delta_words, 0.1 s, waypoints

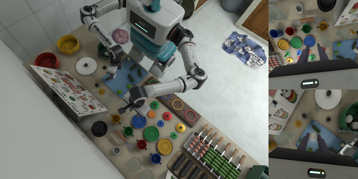R -106 944 528, -17 99 4, 30 1 95, 38. L 37 867 253, 0 100 0, -73 0 69, 36. Base. Camera 1045, 3 91 41, 100 -4 0

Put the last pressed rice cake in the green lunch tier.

R left 32 up 30 away 87 ccw 3 close 1 L left 1 away 1 tipaway 0 B500500500
